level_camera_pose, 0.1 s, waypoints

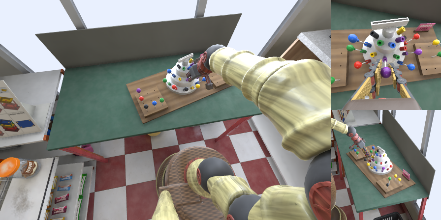R 144 541 491, -8 86 50, 93 -12 36, 21. Camera 721, 0 88 47, 100 0 0
R536635373492586550593488536021

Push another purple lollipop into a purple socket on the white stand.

R536637374493586550593487535012
